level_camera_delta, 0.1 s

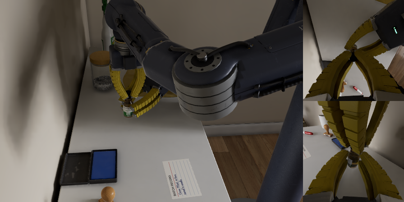R -63 525 724, -63 26 -73, -76 0 65, 28. L -61 475 727, 0 100 0, 96 0 27, 5. Camera 596, 1 56 83, 100 -2 0

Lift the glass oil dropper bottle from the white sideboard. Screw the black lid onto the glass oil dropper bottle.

R500499500500500500473 L500500500500552500495
